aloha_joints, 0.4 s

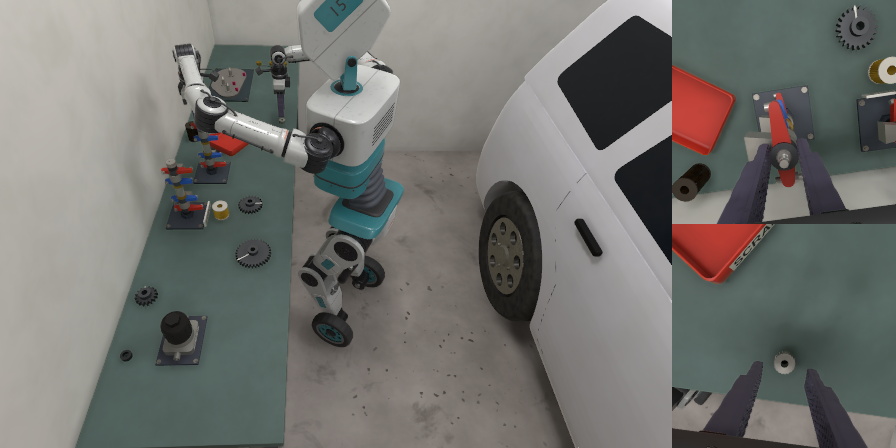R joints 84 49 -90 86 -94 86 7, 520 -296 66, 0 0 -100, 50 -87 0, 50. L joints 107 20 -97 61 -76 97 -110, 572 147 235, 0 0 -100, -49 87 0, 31. Torso joints 346. Base. Camera -419 1086 1129, 28 -61 -74, -89 -46 4
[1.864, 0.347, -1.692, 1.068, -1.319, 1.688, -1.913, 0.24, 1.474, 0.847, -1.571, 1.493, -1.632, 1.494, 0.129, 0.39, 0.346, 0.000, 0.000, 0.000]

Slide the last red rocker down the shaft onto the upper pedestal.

[1.849, 0.348, -1.696, 1.074, -1.327, 1.672, -1.911, 0.35, 1.473, 0.846, -1.571, 1.491, -1.632, 1.494, 0.128, 0.39, 0.346, 0.000, 0.000, 0.000]
